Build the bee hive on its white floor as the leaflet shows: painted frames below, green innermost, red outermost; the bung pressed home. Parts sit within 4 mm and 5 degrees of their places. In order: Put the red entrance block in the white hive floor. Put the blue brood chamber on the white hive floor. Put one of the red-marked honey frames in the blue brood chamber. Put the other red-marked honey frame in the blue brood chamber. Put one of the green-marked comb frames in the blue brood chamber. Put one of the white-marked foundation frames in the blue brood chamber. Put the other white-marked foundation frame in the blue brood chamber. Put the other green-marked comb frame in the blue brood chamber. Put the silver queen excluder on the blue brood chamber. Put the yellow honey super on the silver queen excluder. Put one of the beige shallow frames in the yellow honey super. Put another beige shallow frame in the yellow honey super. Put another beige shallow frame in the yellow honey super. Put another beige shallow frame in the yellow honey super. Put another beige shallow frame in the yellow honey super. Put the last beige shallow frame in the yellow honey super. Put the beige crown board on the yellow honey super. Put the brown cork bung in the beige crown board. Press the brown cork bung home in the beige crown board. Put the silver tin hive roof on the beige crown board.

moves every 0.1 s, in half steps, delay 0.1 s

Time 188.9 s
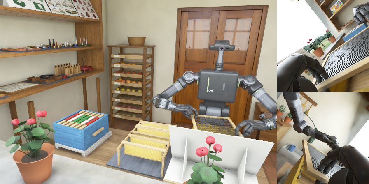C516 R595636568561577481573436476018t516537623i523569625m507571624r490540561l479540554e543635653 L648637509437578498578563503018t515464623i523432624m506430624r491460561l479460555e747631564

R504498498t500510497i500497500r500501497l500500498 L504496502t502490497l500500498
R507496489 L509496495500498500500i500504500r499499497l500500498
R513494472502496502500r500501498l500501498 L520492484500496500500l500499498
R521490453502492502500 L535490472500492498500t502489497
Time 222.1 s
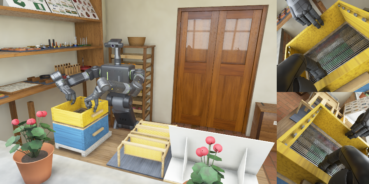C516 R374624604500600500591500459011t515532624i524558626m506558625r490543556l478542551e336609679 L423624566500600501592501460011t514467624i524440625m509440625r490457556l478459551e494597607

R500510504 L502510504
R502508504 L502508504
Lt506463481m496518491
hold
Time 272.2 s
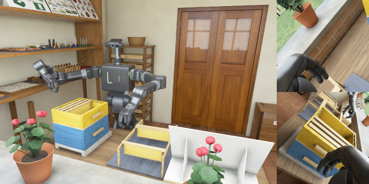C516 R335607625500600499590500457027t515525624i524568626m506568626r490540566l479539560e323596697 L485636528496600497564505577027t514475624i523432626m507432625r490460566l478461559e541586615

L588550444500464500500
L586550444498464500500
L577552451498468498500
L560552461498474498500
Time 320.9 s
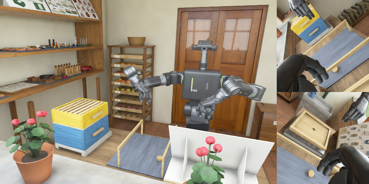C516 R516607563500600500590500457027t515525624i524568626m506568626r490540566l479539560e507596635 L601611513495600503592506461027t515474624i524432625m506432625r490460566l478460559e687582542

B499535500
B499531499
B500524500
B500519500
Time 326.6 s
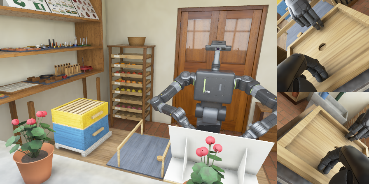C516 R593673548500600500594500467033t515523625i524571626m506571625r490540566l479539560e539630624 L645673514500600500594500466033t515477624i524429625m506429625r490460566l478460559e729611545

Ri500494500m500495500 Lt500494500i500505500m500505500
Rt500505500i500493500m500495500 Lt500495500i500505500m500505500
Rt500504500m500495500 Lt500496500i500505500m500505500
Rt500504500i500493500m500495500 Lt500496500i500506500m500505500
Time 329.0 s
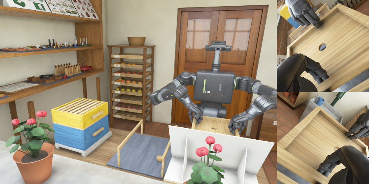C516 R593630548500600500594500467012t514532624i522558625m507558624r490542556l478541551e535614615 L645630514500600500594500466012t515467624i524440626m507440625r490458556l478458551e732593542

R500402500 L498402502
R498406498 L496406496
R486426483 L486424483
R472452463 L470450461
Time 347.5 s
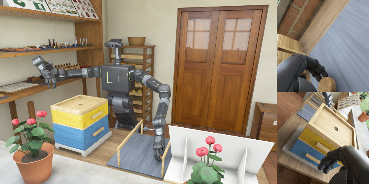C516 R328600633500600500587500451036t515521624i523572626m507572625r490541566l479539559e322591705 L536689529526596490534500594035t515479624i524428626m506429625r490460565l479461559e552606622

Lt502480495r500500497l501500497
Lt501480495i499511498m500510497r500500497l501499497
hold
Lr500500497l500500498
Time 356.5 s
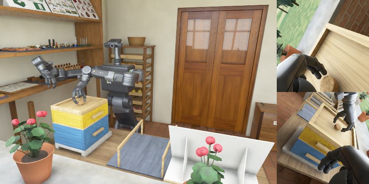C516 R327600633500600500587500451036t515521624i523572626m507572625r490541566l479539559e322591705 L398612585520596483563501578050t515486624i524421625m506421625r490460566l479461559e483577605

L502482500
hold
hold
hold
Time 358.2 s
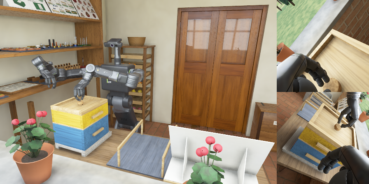C516 R327600633500600500587500451036t515521624i523572626m507572625r490541566l479539559e322590705 L398609585503600497563500578006t516463622i523442624m506442624r490460565l479461558e490580604

L504508500t500501500i500499500m500499500r500500501l500500501
L504514502t499507503i501496502m500496502
L502516502m500498501
L502518502
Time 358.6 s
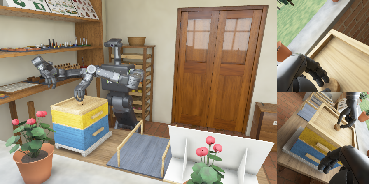C516 R327600633500600500587500451036t515521624i523572626m507572625r490541566l479539559e322590705 L398612585500600499563501578011t515466624i523440625m506440625r490460566l479461559e491582603

L502520502t500501500
L502524502502500500500
L502530500m500498501
L504534500t501501500i501498500m500497501
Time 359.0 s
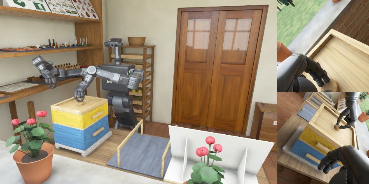C516 R328600634500600500587500451036t515521624i523572626m507572625r490541566l479539559e322590705 L398612585499600499563502578011t515467624i523441625m506441624r490460566l479461559e491583603

L504536502m501497502
L504532502i501497501m501496503
L504526502t501498500m500496502
L502508502t502492498i499502499m500502499r500500499l500500499
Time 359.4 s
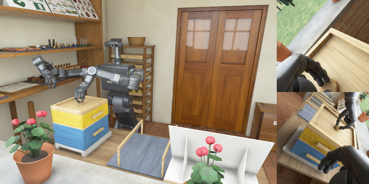C516 R328600633500600500587500451036t515521624i523572626m507572625r490541566l479539559e322590705 L398613585499600499562501578011t514466624i524440625m507440625r490460566l479461559e492584603

Re500502500 L502492502t502485495i499507498m499506497r500500497l500500497e498488500
L502468502t502484495m500507497l501500497e498474502
L502440502t500507502i501497501m500497501r500500501l500500501
L505430506m500495503l500500502
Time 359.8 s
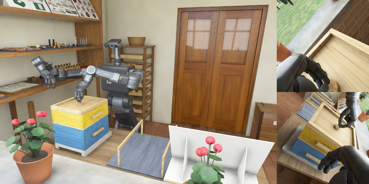C516 R327601633500600500587500451036t515521624i523572626m507572625r490541566l479539559e322592705 L398609585500600500562500578000t516456621i523444624m506444623r490460564l479461557e491580603

L504436504
L506464501l500500501
hold
hold
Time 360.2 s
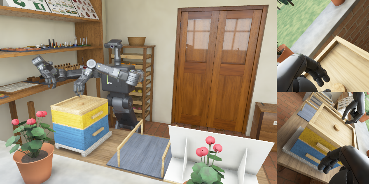C516 R327600633500600500587500451036t515521624i523572626m507572625r490541566l479539559e322591704 L398601585500600500563500578012t515467624i524439625m506439626r490460566l478461559e490576604

hold
hold
B500501500
B500505500
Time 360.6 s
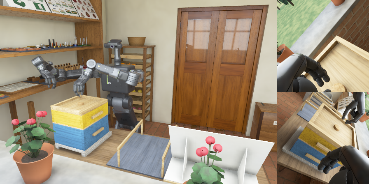C516 R327600633500600500587500451036t515521624i523572626m507572625r490541566l479539559e322591704 L398601585500600500563500578012t516467624i524439625m506439626r490460566l478461559e490576604

B499510500
B499516501
B499521502
B499527502
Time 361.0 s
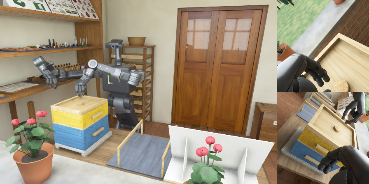C516 R333600631500600500587500452036t515521624i523572626m507572625r490541566l479539559e328591702 L404601583500600500562500578012t516467624i524439625m506439626r490460566l478461559e496576602

B498533501
B498537501
B497541502
L502498502 B497546503
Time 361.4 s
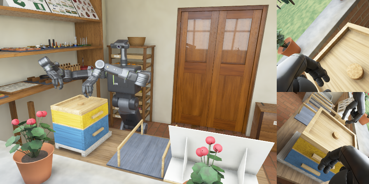C516 R348600625500600500588500452036t515521624i523572626m507572625r490541566l479539559e342591696 L419601577500600500562500578012t516467624i524439625m506439626r490460566l478461559e511576597

B497551503
B497554503
B497558503
B496562503
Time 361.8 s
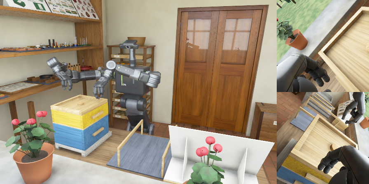C516 R369600616500600500588500453036t515521624i523572626m507572625r490541566l479539559e363591687 L441601569500600500561500579012t516467624i524439625m506439626r490460566l478461559e533576590

B496564503
B496567504
B496570504
B496572504
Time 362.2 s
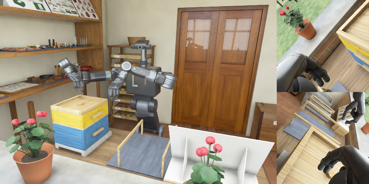C516 R396600606500600500589500454036t515521624i523572626m507572625r490541566l479539559e389591677 L468601559500600500560500580012t516467624i524439625m506439626r490460566l478461559e560576581

B495574504
B495575504
B495576504
B496576504
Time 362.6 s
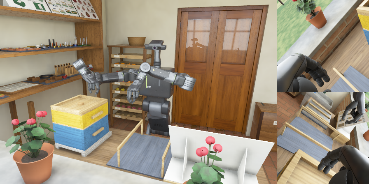C516 R427600594500600500589500455036t515521624i523572626m507572625r490541566l479539559e419591665 L500601549500600500560500580012t516467624i524439625m506439626r490460566l478461559e591576571

B496575504
B496576504
B496574503
B496572503
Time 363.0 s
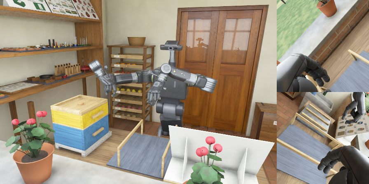C516 R458600582500600500590500456036t515521624i523572626m507572625r490541566l479539559e449591654 L531601538500600500559500581012t516467624i524439625m506439626r490460566l478461559e622576562

B495571504
B495571504
B496568504
B496565503
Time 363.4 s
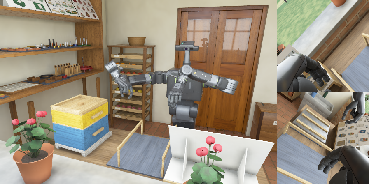C516 R487600573500600500590500457036t515521624i523572626m507572625r490541566l479539559e477591644 L560601529500600500558500582012t516467624i524439625m506439626r490460566l478461559e651576553

B496561503
B497557503
B497553503
B497549503
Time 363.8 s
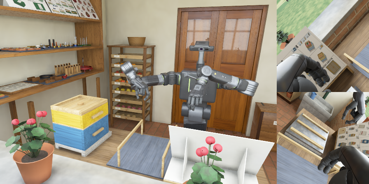C516 R511600564500600500590500457036t515521624i523572626m507572625r490541566l479539559e501591635 L585601521500600500557500582012t516467624i524439625m506439626r490460566l478461559e675576546

B497545502
B498541502
B498536502
B498531502
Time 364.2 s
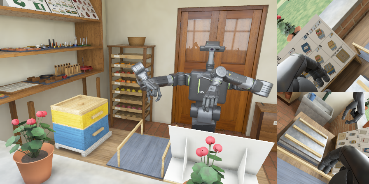C516 R529600558500600500591500458036t515521624i523572626m507572625r490541566l479539559e518591629 L603601516500600500557500582012t516467624i524439625m506439626r490460566l478461559e693576542

B499525501
B499520501
B499515501
B499509501
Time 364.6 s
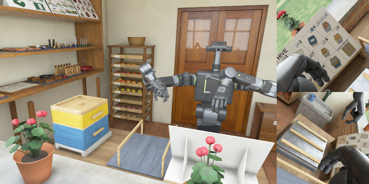C516 R538600555500600500591500458036t515521624i523572626m507572625r490541566l479539559e526591626 L612601513500600500556500583012t516467624i524439625m506439626r490460566l478461559e701576539

hold
hold
hold
hold
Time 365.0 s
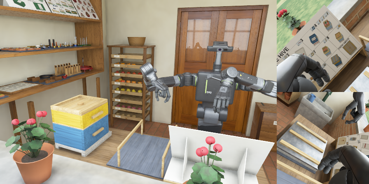C516 R538600555500600500591500458036t515521624i523572626m507572625r490541566l479539559e527591626 L612601513500600500556500583012t516467624i524439625m506439626r490460566l478461559e702576539

hold
hold
R514504500t500498500i500503500m500502500 L506504501500504500500t499504500i500497500m500496499
R524514501 L502514502500510500500t499509500i500491500m500491499
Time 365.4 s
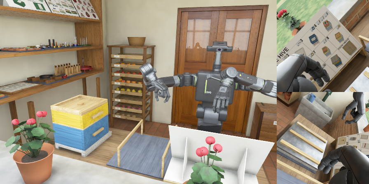C516 R539601555500600500591500458036t515521624i523572626m507573625r490541566l479539559e527592626 L613601513500600500557500582014t515468624i524438625m506439625r490460566l478461559e703576539

R544530501t500498500m500502500 L500532500500518500500t500514500i500487500m500486500
R564544499500498500500 L500546500500526500500
R584558499 L502562498500534500500
R596566497500496500500 L504570498500538502500
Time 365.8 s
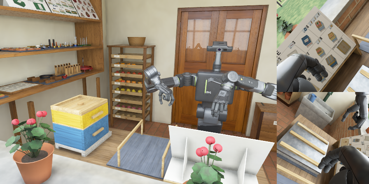C516 R549609555499600500591501459040t515519624i523574626m507575625r490541566l479539559e527597628 L612610513501600500569500572040t515481624i524426625m506425625r490460566l478461559e705582538

R602570497 L504576498500540502500
R604572496 L504576498500542502500
R600570497500498498500e509536495 L502574498500542500500
R600572499e511534493 L502574498500542500500
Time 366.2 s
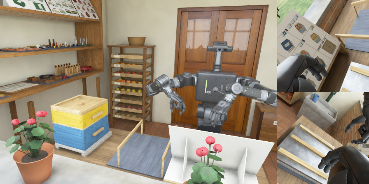C516 R568623554499600500592501461040t515519624i523574626m507575625r490541566l479539559e528605628 L612625512500600500586500551041t515481624i524426625m506425625r490460566l478461559e709593538

R600572499500496500500 L500574500500542500500
R602572497 L502576498500542502500
R602570497498496500500 L502576498500542502500e499540506
R602570497 L502574498498542500500
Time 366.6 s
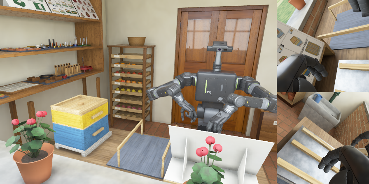C516 R587637554499600500593501463040t515519624i523574626m507575625r490541566l479539559e532612625 L612640511500600501597500525041t515481624i524426625m506425625r490460566l478461559e709601539

R602572499 L502574498498542500500
R598570497500498498500 L502574498500540500500
R598570497 L502574498500540500500
R600570497500496500500 L500574498500542500500
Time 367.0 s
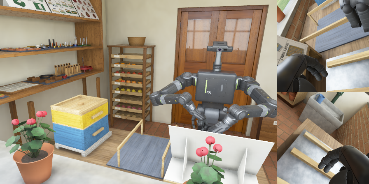C516 R606651553500600500593500464040t515519624i523574626m507575625r490541566l479539559e539621619 L612654510500600500600500498041t515481624i524426625m506425625r490460566l478461559e705609541

R596570497 L500572498498542500500
R590570498 L500570500498540502500
R570566500498498498500 L500556500498532502500
R552556500 L502542502500524500500
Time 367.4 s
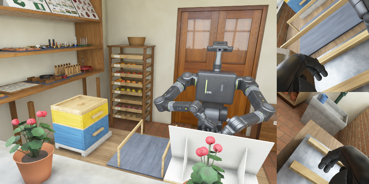C516 R623665552500600501594501466040t515519624i523574626m507575625r490541566l479539559e548630613 L612668510499600500596501473041t515481624i524426625m506425625r490460566l478461559e698615544

R528540501 L500522500500514500500
R512524501 L502510502
R502510502 L500500500498502500500
R500504502 L502498502
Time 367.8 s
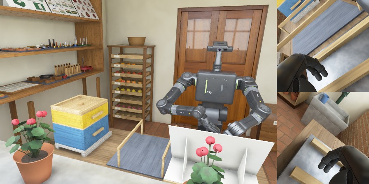C516 R627671552500600500594500466040t515519624i523574626m507575625r490541566l479539559e551633613 L612671510499600500594501466041t515481624i524426625m506425625r490460566l478461559e695616545

hold
hold
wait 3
L498498502
hold
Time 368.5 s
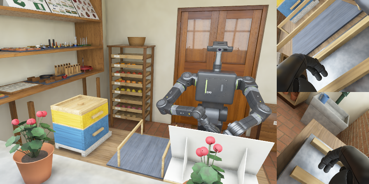C516 R627671552500600500594500466040t515519624i523574626m507575625r490541566l479539559e551633613 L611671510500600500594500466041t515481624i524426625m506425625r490460566l478461559e695616545

hold
hold
R500504502 L502502502
R500510502500500502500 L502508500
R498518502 L500518500
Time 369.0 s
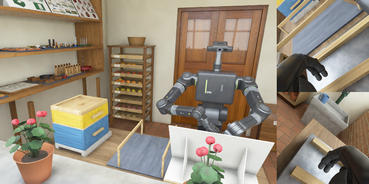C516 R627672552500600500594500466040t515519624i523574626m507575625r490541566l479539559e551633614 L611672510500600500594500466041t515481624i524426625m506425625r490460566l478461559e694617545

R498522502 L500522500
R498526502 L500526502502500498500
R500524502 L500524504
R502518502 L500520504
